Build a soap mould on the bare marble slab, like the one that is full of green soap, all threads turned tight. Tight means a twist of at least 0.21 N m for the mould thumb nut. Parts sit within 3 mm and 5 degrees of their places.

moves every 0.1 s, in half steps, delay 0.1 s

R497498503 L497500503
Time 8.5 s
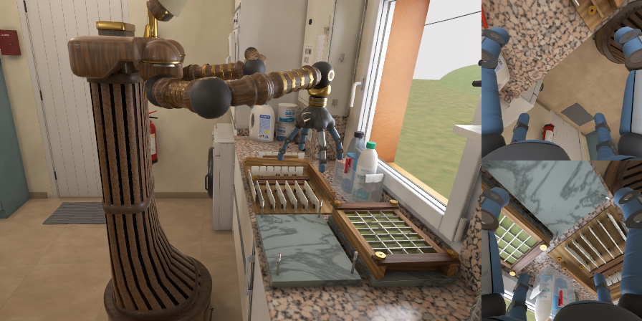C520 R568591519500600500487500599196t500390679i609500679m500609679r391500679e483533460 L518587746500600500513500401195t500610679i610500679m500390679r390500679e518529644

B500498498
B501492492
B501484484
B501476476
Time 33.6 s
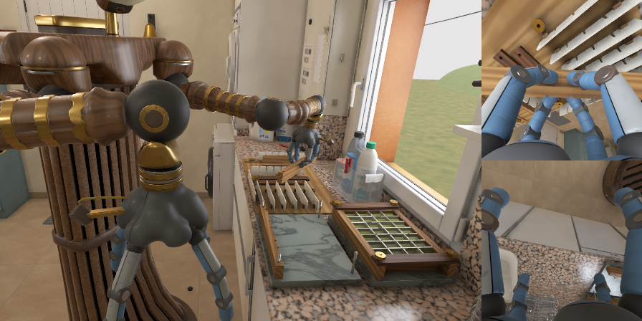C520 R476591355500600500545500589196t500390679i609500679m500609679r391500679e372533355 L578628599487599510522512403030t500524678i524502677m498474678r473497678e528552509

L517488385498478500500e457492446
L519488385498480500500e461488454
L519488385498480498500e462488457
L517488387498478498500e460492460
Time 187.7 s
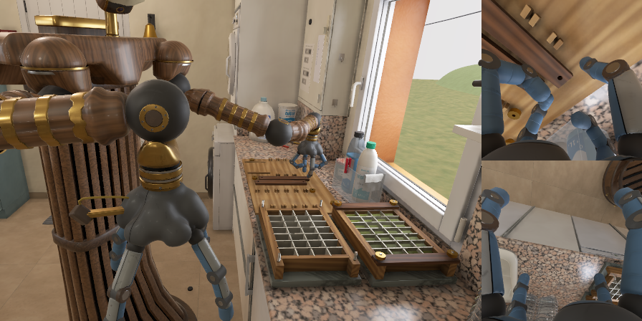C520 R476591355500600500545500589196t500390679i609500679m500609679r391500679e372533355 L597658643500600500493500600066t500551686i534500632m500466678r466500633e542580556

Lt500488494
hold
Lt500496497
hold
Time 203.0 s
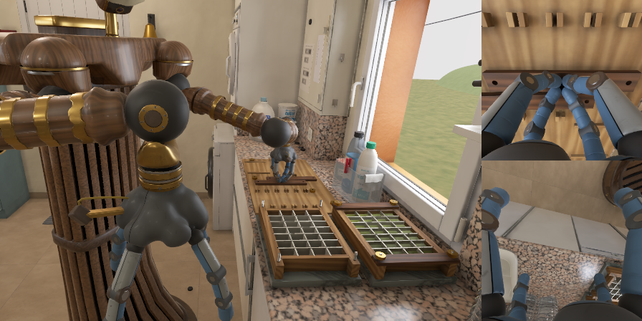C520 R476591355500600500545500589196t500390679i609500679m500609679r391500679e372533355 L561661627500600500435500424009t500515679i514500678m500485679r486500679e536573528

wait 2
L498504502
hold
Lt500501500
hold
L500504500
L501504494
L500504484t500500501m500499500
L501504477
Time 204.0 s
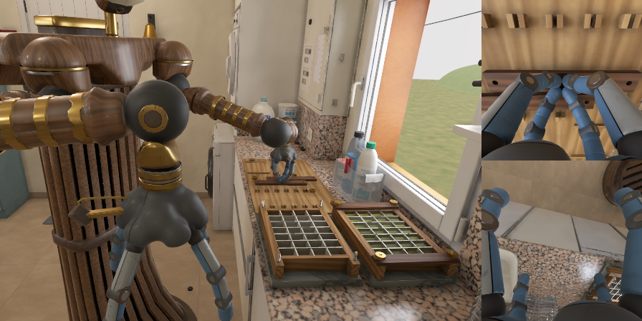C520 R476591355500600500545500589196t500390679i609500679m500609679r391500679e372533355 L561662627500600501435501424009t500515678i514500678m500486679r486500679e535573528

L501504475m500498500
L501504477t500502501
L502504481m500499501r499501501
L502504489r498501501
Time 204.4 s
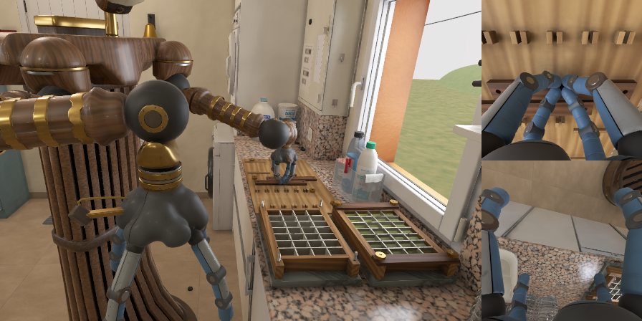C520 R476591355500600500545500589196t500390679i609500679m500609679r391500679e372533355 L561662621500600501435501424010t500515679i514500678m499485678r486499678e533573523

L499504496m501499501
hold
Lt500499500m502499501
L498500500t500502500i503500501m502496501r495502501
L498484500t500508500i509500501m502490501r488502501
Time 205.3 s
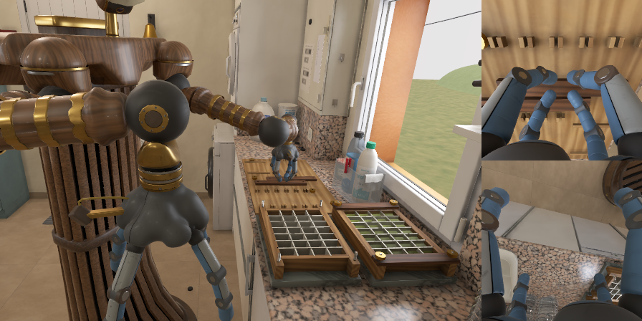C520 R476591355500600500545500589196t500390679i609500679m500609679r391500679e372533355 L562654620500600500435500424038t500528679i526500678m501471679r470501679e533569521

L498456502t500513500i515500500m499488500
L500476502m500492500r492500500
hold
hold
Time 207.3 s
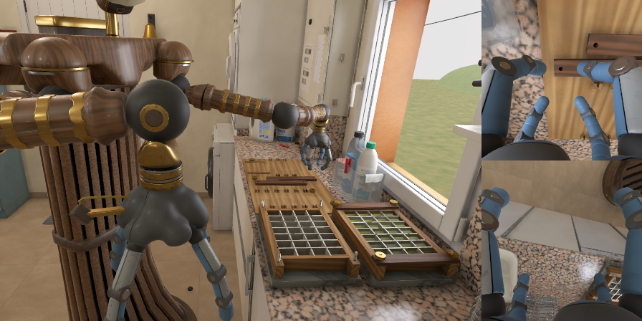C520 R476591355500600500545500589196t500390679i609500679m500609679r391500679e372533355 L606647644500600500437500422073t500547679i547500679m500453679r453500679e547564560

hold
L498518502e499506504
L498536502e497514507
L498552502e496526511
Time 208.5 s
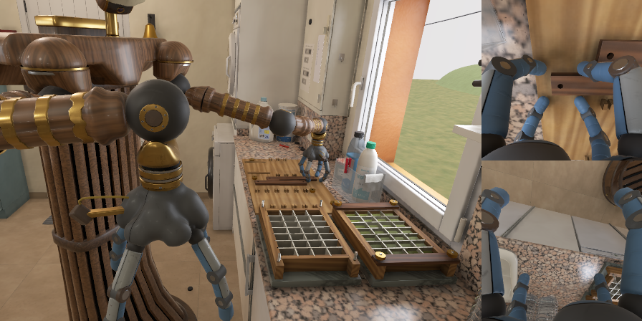C520 R476591355500600500545500589196t500390679i609500679m500609679r391500679e372533355 L606664644500600500437500422073t500547679i547500679m500454679r454500679e545572562

hold
L490502500
L481502498
L475502498
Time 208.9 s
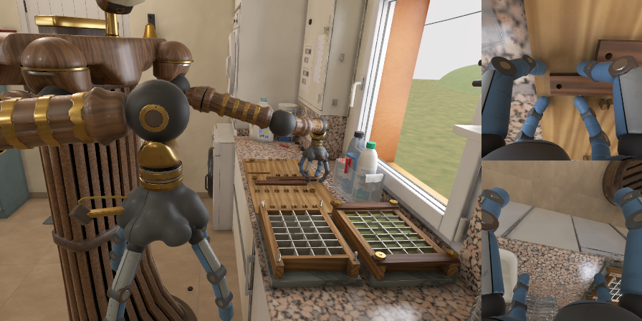C520 R476591355500600500545500589196t500390679i609500679m500609679r391500679e372533355 L605664644500600500437500422073t500546679i547500679m500453679r454500679e545572562

L475502498
L477502499
L482504500
L488504501
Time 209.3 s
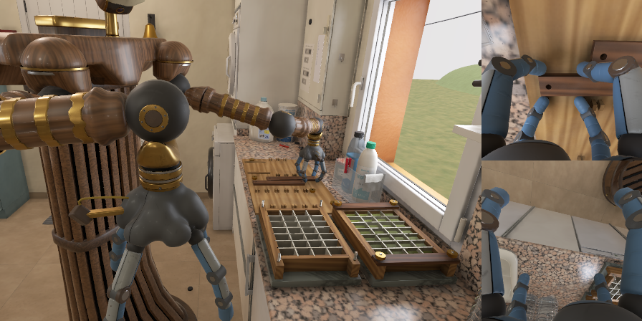C520 R476591355500600500545500589196t500390679i609500679m500609679r391500679e372533355 L601665643500600500437501422072t500545679i547500679m500453679r454500679e545573558

Lt500502500m499500500
hold
L496504501
Lt500502501r499500501
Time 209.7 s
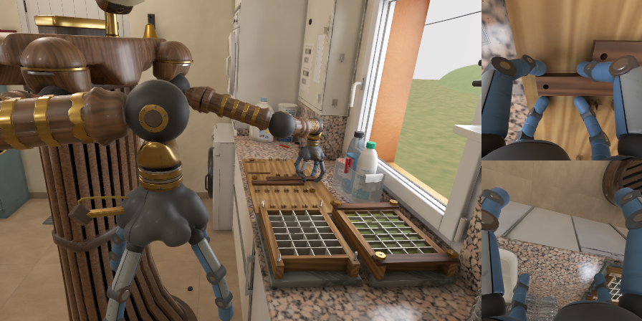C520 R476591355500600500545500589196t500390679i609500679m500609679r391500679e372533355 L600665643500600500437501422073t500546678i547500679m500453679r454500678e544573558

Lt500498500i497500500m499503500r502500500
Lt500496500i496500500m500505500r504500500
Lt500496500i496500500r504501500
Lt500496500i496500500m500505500r504501500
Lt500496500i496500500m500505500r504500500
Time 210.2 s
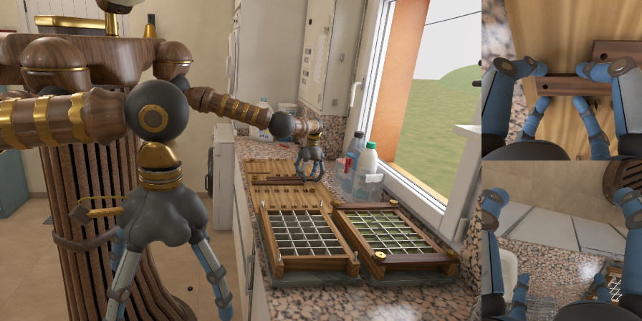C520 R476591355500600500545500589196t500390679i609500679m500609679r391500679e372533355 L600665643500600500437500422067t500543678i544500678m500457679r457500679e544573558

Lt500496500i496500500m500505500r504500500
Lt500496500i496500500m500505500r504500500
Lt500499500i499500500m500501500r501500500
Lt500495498i493500497m500507497r507500497
Lt500491496i487499495m500513494r513500495
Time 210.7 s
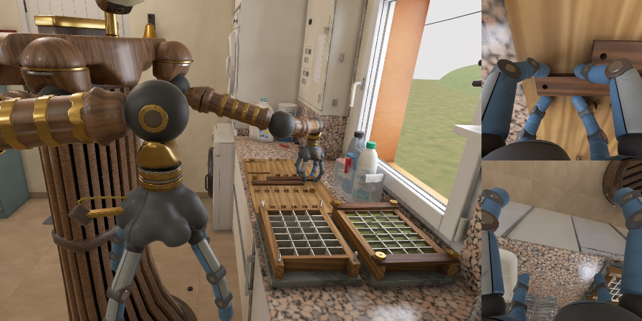C520 R476591355500600500545500589196t500390679i609500679m500609679r391500679e372533355 L600664643500600500437500422061t500541679i540500679m500460679r460500679e544573558

L498502500t500489496i485499494m501516494r516501494
L498488502t500490496r514502495
L497470497i488497495r512504495e504480491
L494456473m504511496r512506495
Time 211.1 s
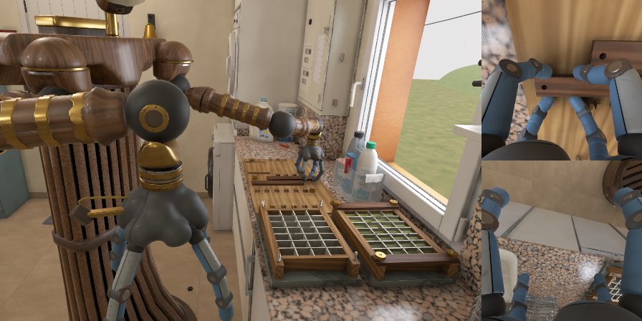C520 R476591355500600500545500589196t500390679i609500679m500609679r391500679e372533355 L600663643500600500437500422054t500538678i537503677m497465677r464497677e544573557

L489452443i489494496m505510496
L484460413
L485468397m506510496r512507495e479482406
L483472391e471480402
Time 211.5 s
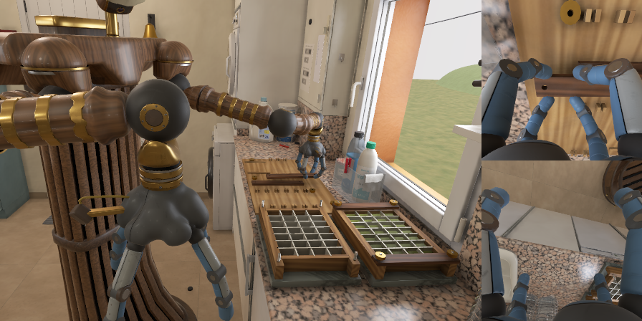C520 R476591355500600500545500589196t500390679i609500679m500609679r391500679e372533355 L597655629501600500437501422054t500538678i537503677m497465677r464497677e543568544

L483474391498502502500i489493496r512508495e467486407
L481476391e463486412
L482474393m507510496r512509495e457484411
L484474393e454484416
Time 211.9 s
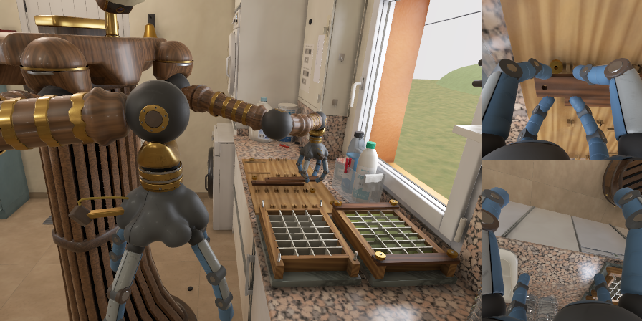C520 R476591355500600500545500589196t500390679i609500679m500609679r391500679e372533355 L594649605501600500436501423054t500538678i537502677m497465677r464498677e535564523

L483476391498502502500e451482419
L483476391i489492496m508510497r512510495e450482425
L484476393e444484427
L482474395e444486433
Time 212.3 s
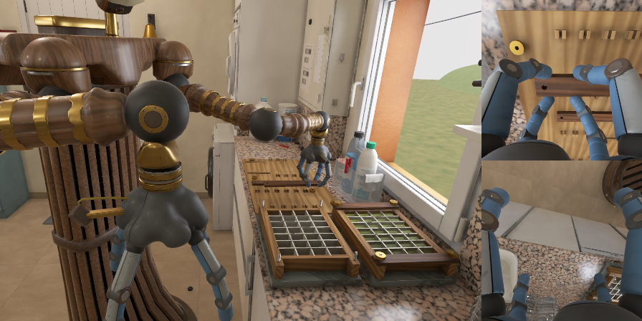C520 R476591355500600500545500589196t500390679i609500679m500609679r391500679e372533355 L590643580501600500436501423054t500538678i537502677m497465677r464498678e524560504

L482474395498502502500i488491496m509510496r512511495e443484437
L484476395e444482443
L484476395e443484447
L483476397e441482450
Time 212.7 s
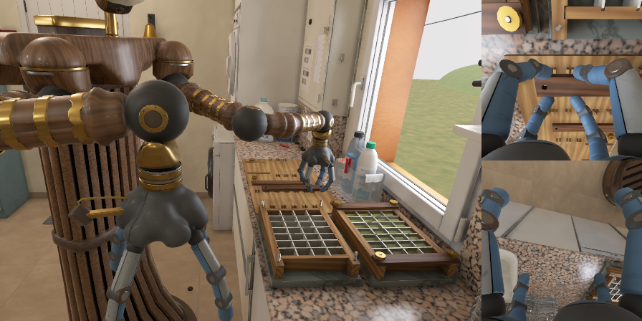C520 R476591355500600500545500589196t500390679i609500679m500609679r391500679e372533355 L586638556501600500435501424054t500538678i537502678m497465678r464498678e510556489

L485478407i488491495m510510496e447484459
L490496437e466496475
L494512466
L498514490i488490495m511510496
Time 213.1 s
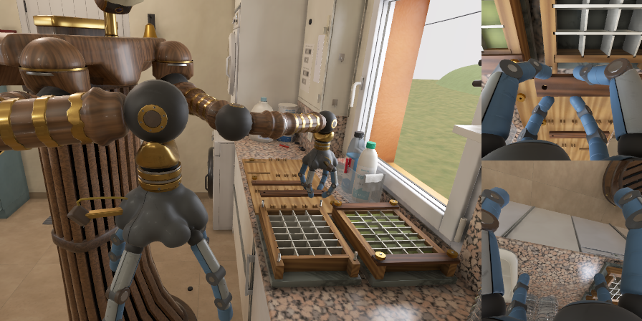C520 R476591355500600500545500589196t500390679i609500679m500609679r391500679e372533355 L583636539500600500435501424054t500538678i537502678m498465678r464498678e498553480

L500502500498502500500
hold
L498498502
hold
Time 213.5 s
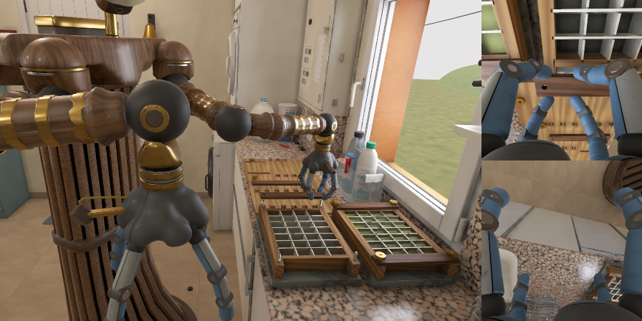C520 R476591355500600500545500589196t500390679i609500679m500609679r391500679e372533355 L583637538500600500435500424054t500538678i537502678m498465678r464498678e498554480

L497502503498498502500
L495506503
L497508503498500502500
L497506503498500502500
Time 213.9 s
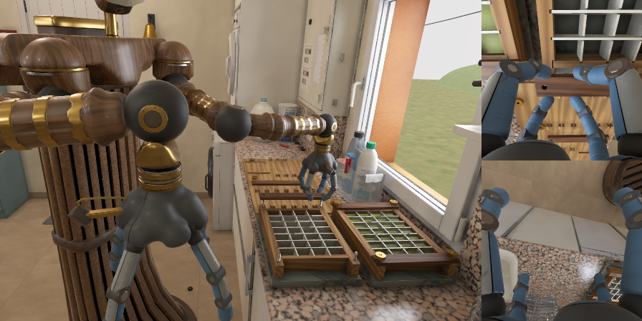C520 R476591355500600500545500589196t500390679i609500679m500609679r391500679e372533355 L583638538499600499435499424054t500538678i537502678m498465678r464498678e498554480

L498506502
L499506504
L499508504
L498512502
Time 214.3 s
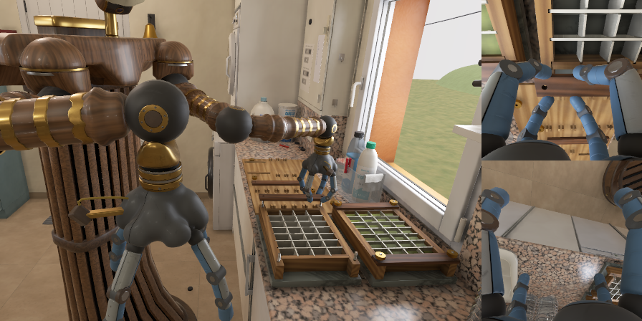C520 R476591355500600500545500589196t500390679i609500679m500609679r391500679e372533355 L583640538499600499435498424054t500538678i537502678m498465678r464498678e498555480

L498514502
L498510502
L499504504
hold
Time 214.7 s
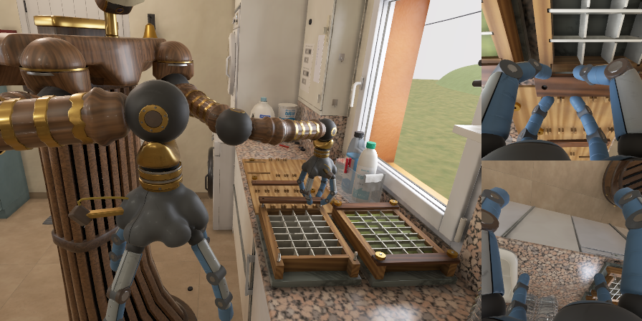C520 R476591355500600500545500589196t500390679i609500679m500609679r391500679e372533355 L582642538498600499435498424054t500538678i537502678m498464678r464498678e498557481

hold
L498502502
L498512502
L498524502
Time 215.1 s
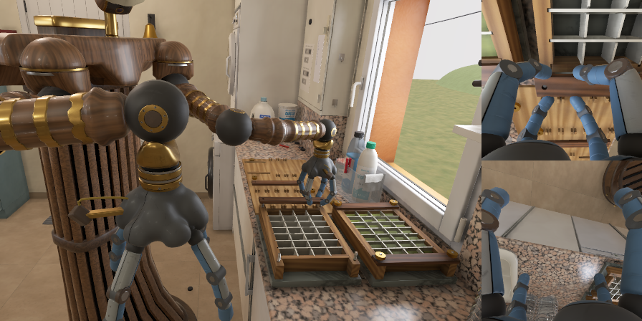C520 R476591355500600500545500589196t500390679i609500679m500609679r391500679e372533355 L582643538499600499435498424054t500538678i537502678m498464678r464498678e499557481

L499524504e503510503
L499516504
L498506502
L498502502
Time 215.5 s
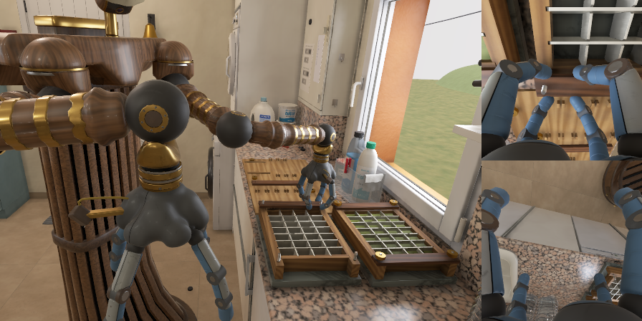C520 R476591355500600500545500589196t500390679i609500679m500609679r391500679e372533355 L582648538498600499435498424054t500538678i537502678m498464678r464498678e499559481

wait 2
Lt499493497i491493496m508508496r509508496
L498496502t500498499i497497499m503503499r503503499
Lt500501500i501500500m500499500r499500500
L499492504t500501500i501500500m500499500r499500500
L499472504500500500500t500502500i502499500m501498500r498501500
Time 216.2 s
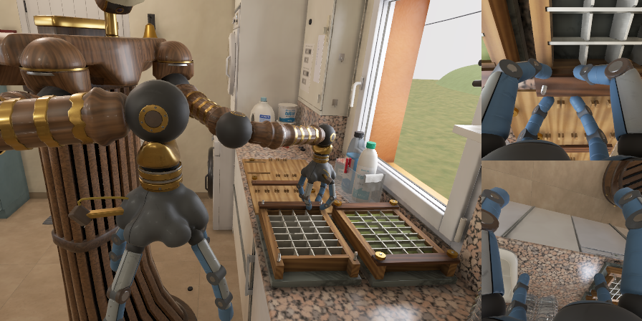C520 R476591355500600500545500589196t500390679i609500679m500609679r391500679e372533355 L582647538499600499435498424056t500539678i537502678m497464678r463498678e499559481

L496452511t500502500i503499500m501497500r498501500
L486454546t500505500i506499500m501492500r494501500e514478507
L476472585i506499501m502492501r493501501e526488517
L470492611t500503501i505499501e537502526
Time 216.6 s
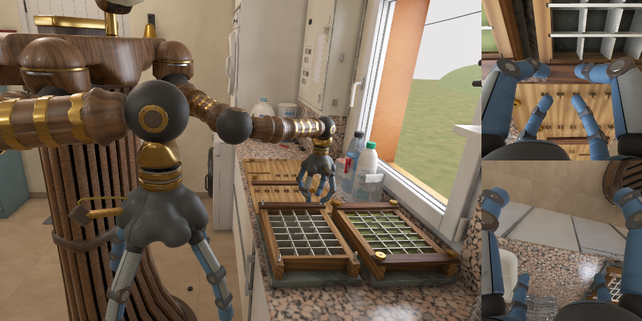C520 R476591355500600500545500589196t500390679i609500679m500609679r391500679e372533355 L581640541499600499435499424062t500542678i541502678m497460678r460498678e499555481

L467506618500500500500t500502501i503499501e545512537
L466510621r498501500e546514539
L464510621m501499500e549516544
L464508619e550520550
